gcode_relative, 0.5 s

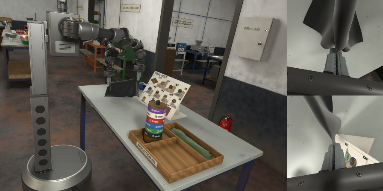R 649 -57 193, 0 0 -100, 87 50 0, 2. L 450 130 94, 0 0 -100, -74 -67 0, 2. Base. Camera -119 -1567 654, 46 82 -34, 89 -45 12

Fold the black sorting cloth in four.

T1 G91 G1 X0.0 Y0.0 Z0.0 A0.0 B0.0 C0.0 S1.3
T2 G91 G1 X5.8 Y31.4 Z39.5 A0.3 B0.0 C-4.8 S0.0
